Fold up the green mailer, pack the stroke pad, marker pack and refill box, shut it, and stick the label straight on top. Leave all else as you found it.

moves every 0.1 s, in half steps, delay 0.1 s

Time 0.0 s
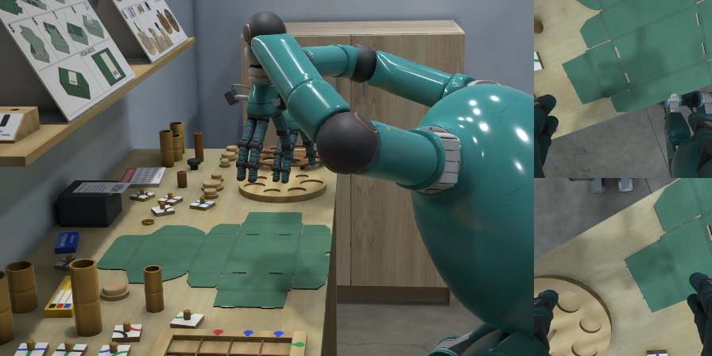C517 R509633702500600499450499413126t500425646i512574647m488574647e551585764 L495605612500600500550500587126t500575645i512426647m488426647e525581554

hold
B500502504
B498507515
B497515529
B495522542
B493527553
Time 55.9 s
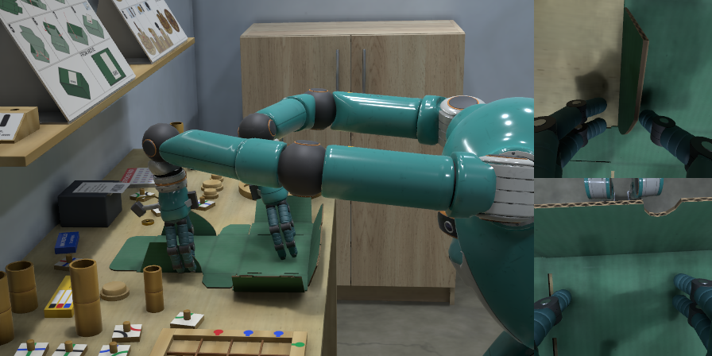C517 R503655645525597494492496400102t500439645i512558647m488558646e522603715 L455654620514599499507500600031t500525645i512476647m488476647e510599582

Rt500504501 Lt500495500i500505500m500505500
R501524503
L498502499i500505500m500505500
L497500497t500495500i500505500m500505500
Lt500495500i500505500m500505500
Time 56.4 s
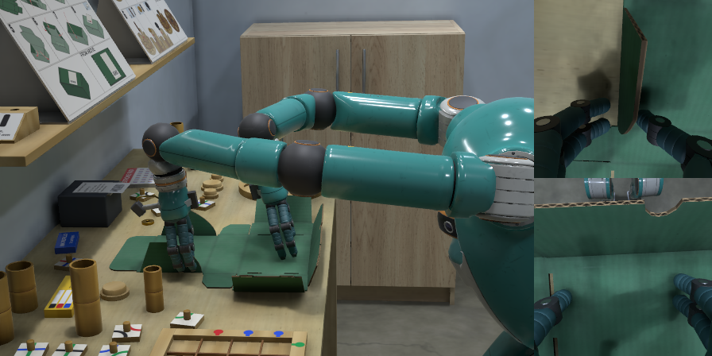C517 R503655645525597494492496400101t500440645i512558647m488558647e522603716 L455654620514599499507500600023t500520645i512480647m488480647e510599582

Rt500504502 L497502497i500505500m500505500
L499502497t500495500i500505500m500505500
Rt500505502 L499502497t500495500i500505500m500505500
Li500505500m500505500
L496502499t500495500i500505500m500505500
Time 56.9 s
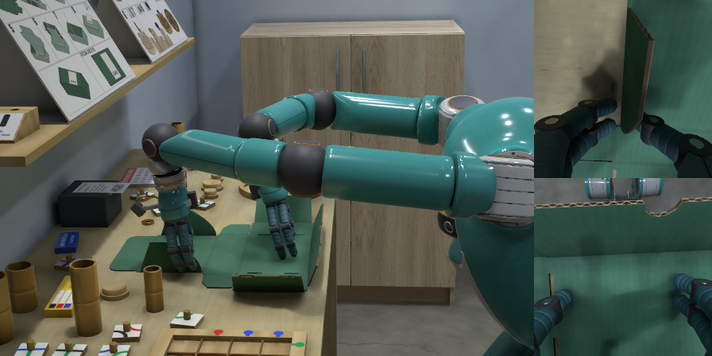C517 R503655645525597495492496400101t500440646i512558647m488558647e522603715 L455654619514599499507500600010t500514645i512487647m488487647e510599581

L497498497t500495500i500505500m500505500
L498494499t500495500i500505500m500505500
Rt500505501 L498488499t500501500i500505500m500505500
L502484501t500491496i500507497m500507497
L504478500t500482489i500513492m500514492
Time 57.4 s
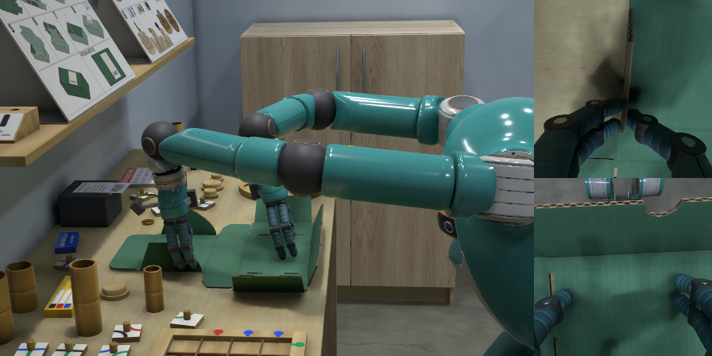C517 R503655645525597495492496400101t500440646i512558647m488559647e522603715 L454653619514599499507500600001t500510646i512492647m488492648e510598581

L509472499t500474484i500518489m500519489
L511470500
L513468499t500476486
L519466501i500517492m500519489
L523464500
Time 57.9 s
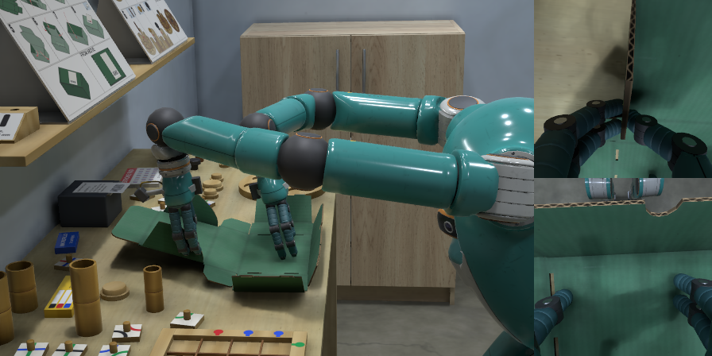C517 R503655645525597495492496400101t500440646i512558647m488559647e522603715 L458645619514599499507500600000t500508645i512494645m488493647e510593575

L526466499501502503500
L529470498500502511500
Rt500505500 L530474498501500520500
Rm500500501 L530478498502498529500e518468428
L533482497503500533500
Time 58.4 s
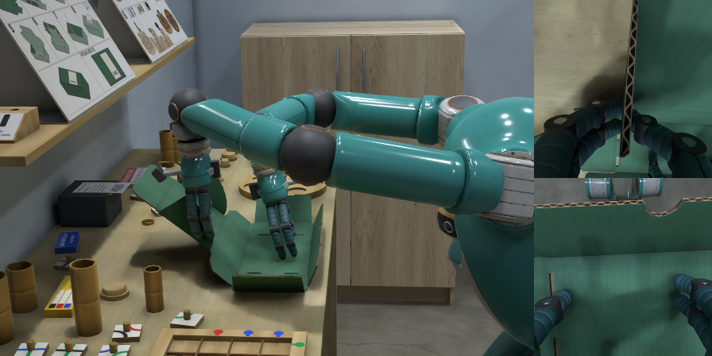C517 R503655645525597494492496400101t500440645i512558647m488559647e522603715 L465638618505600499508500600000t500508645i512494645m488493647e512588563

L533484497503500533500
L533488497502500535500
Rt500506502m500499500 L535490498504500536500
L537492499504500536500
L537496499502500535500
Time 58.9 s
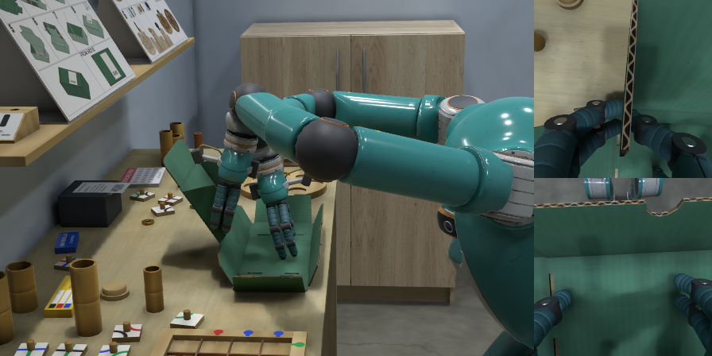C517 R503655645525597494492496400101t500440645i512558647m488559647e522603716 L474635617467595502507500600000t500508645i512494645m488493646e519581544

R501524503498500499500 L535498498502500535500
L535502498503500533500
Rt500506502 L534502500502502524500e509492488
L530500500500502506500e506490496
L525500501499500491500e503494499
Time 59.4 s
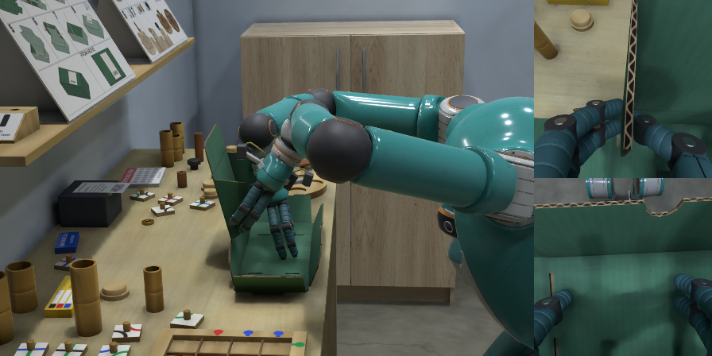C517 R503655645525597495493497400101t500440645i512558647m488559646e522603715 L483634617442581505508500600000t500508645i512494645m488494646e521579539

R499524502 L525502501499500487500e502494501
L525502501499502487500
L525504501499502487500
L527508502499502485500
Rm500498501 L527512502497502484500
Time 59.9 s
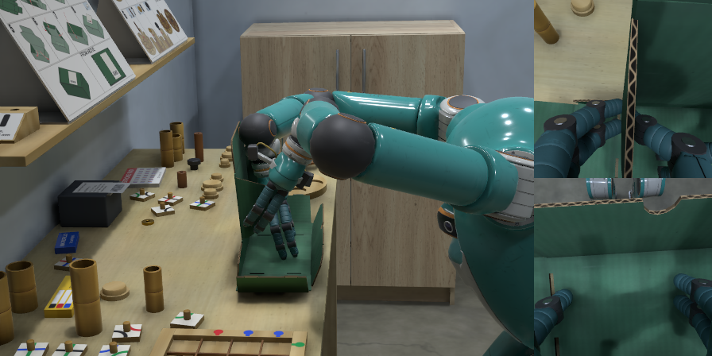C517 R504655645525597495493497400101t500440646i512558647m488559646e522603715 L488635616448586504507499600000t500508645i512494645m488494646e522578539

Rt500507501 L525518503497502486500i500517492m500520489
L521522501498502489500
L519524501498502489500
Rt500508501 L516526502498502489500
L512526502
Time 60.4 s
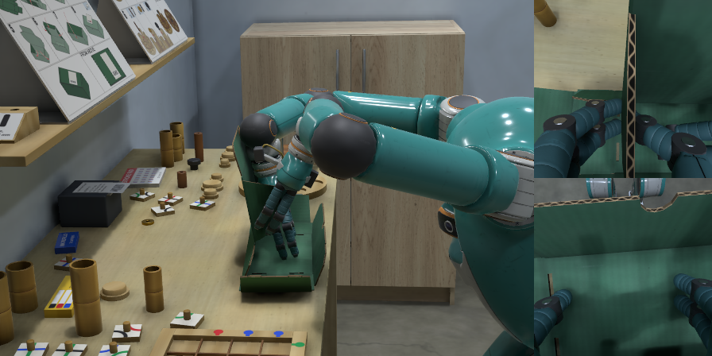C517 R504655645525597495493497400102t500440645i512558647m488559646e522603715 L494636616455589504507499600000t500507644i512493645m488494646e522579539

Rm500497501
L502520501498500493500
Rm500496502
hold
Rt500509502 L500520500498502495500
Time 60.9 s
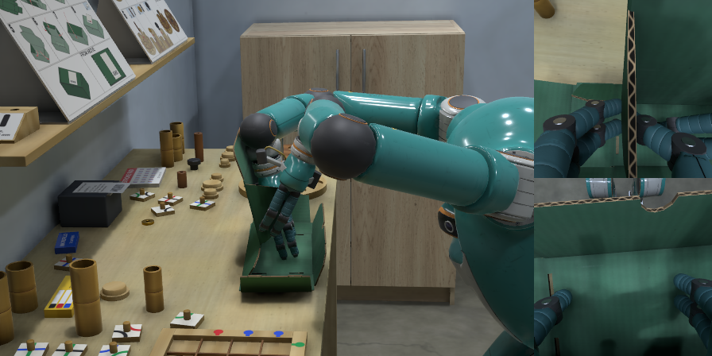C517 R504655645525597495493497400102t500440645i512558647m488559646e522603715 L495637616456590504507499600000t500507644i512493646m488494646e522579539

hold
Rm500496501
hold
Rm500495501 L498514499498498489500
L496504499498494478500
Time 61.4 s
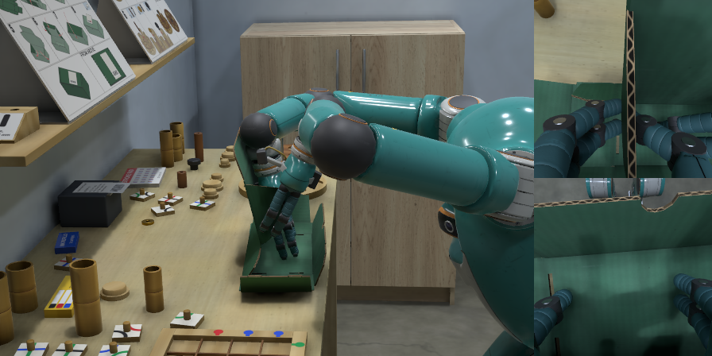C517 R504655645525597495493496400102t500440646i512558647m488559647e522603716 L495637616457590504507499600000t500507644i512493645m488494646e522579539

L487496500496494471500
L472488500497496469500
Rt500510501 L457484501497500467500
Rm500494500 L448486502500500466500
L444490501499500461500e481510540
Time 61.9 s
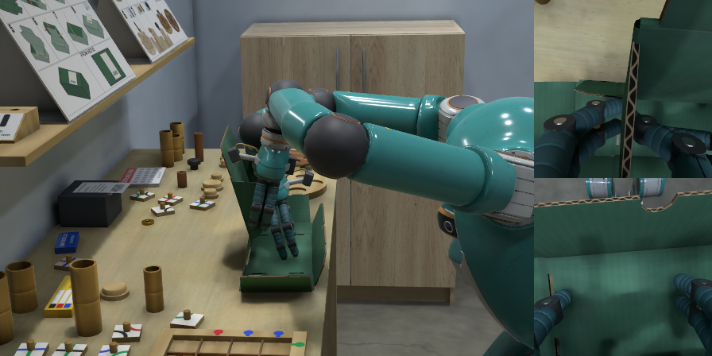C517 R504655645525597495493496400102t500440645i512558647m488559647e522603715 L489634616480598500503500600000t500508645i512494645m488493646e520579543

L442496502500502460500i500516493m500521488e477514551
L454500502498502470500e481514546
L477502500499500485500e491506524
Rm500493502
hold
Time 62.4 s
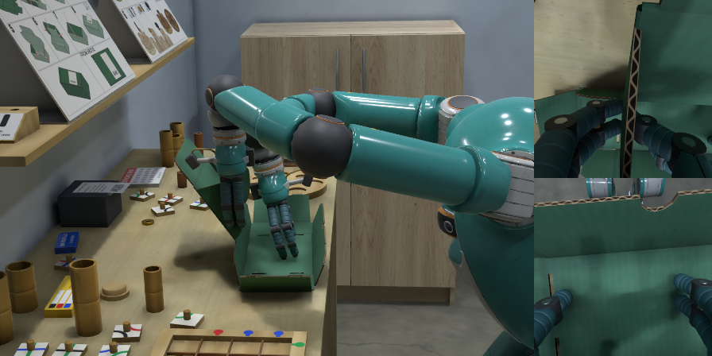C517 R504655645525597495493497400101t500440645i512558647m488559646e522603715 L479633616503600500503500600000t500508645i512494646m488494646e516582553

Rt500510502
L491504501500500494500t500487494i500508497m500511495
L480506501499500485500t500501500i500501500m500501500
Rm500492502 L474508501500500483500t500502500i500499500m500499500
L474510501500500487500t500502500i500497500m500497500
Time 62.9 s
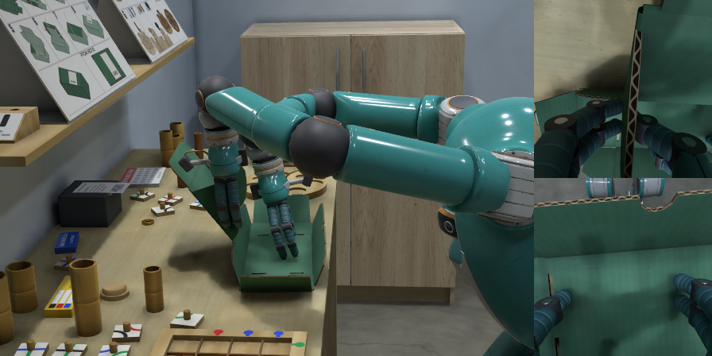C517 R504655645525597495493497400101t500440645i512558647m488559646e522603715 L477633616510600500503500600000t500509645i512493646m488493647e515583555

L478510501t500503500i500496500m500496500
L480510501t500507500i500491500m500490500
L495496496501504503500t500517500i500483500m500483500
L518476487506508507500t500523500i500477501m500478500
L532464476515518512500t500527500i500474501m500475500
